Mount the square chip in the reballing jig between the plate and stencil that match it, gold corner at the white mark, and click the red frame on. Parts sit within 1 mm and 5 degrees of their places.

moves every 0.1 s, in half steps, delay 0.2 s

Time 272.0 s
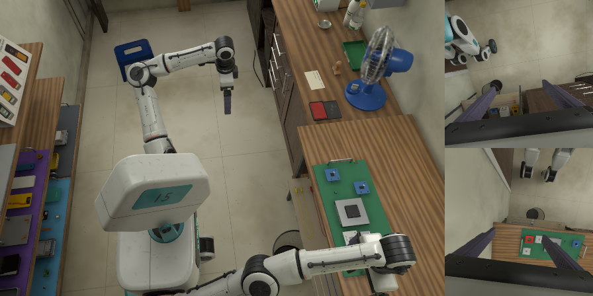C560 R588746293500600500492500600128e518706284 L498761461500600500492500600128e426713449

hold
B500500502
B502500508
B504500515
B505500523
R501500503 L499500502 B506500531
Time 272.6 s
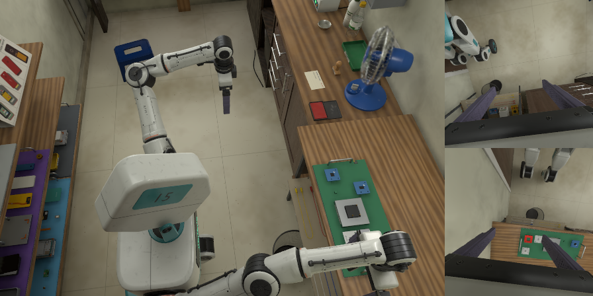C560 R589746295500600500490500600128e519706285 L496761462500600500490500599128e425713449

L497500501 B508500538
B510501544
B511501551
L499500502 B512501557
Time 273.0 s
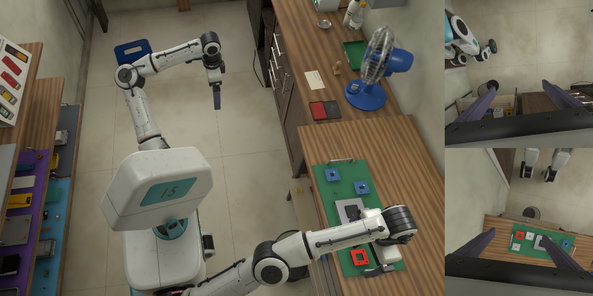C560 R594746314500600500478500598128e527706296 L482761469500600500478500598128e413713447

R499500502 L497500501 B513500562
B515500567
B516501571
B516502575
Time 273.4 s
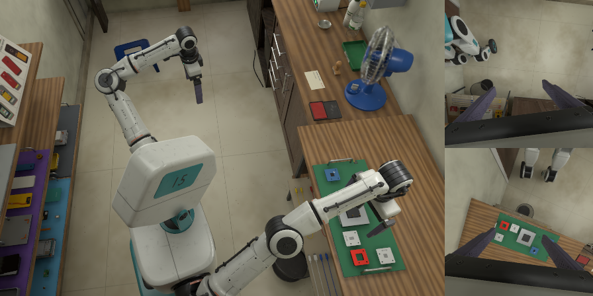C560 R598746344500600500460500592128e536706314 L459761475500600500460500592128e395713441

B517502578
R499498502 B517501580
B517501581
R500500500 L498500499 B518501582
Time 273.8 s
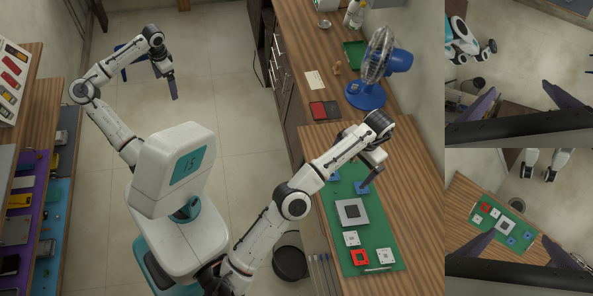C560 R596746383500600500440500580128e542707338 L430761478500600500440500580128e375713429

B518501583
B518501582
B517502580
B517502578
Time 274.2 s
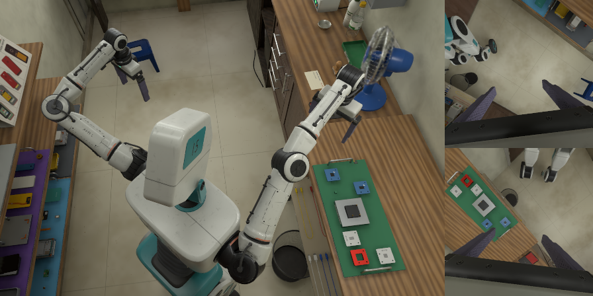C560 R582746422500600500422500562128e542707366 L398761472500600500422500562128e358713411

L500500500 B516501576
B515501572
B515501567
B514501563
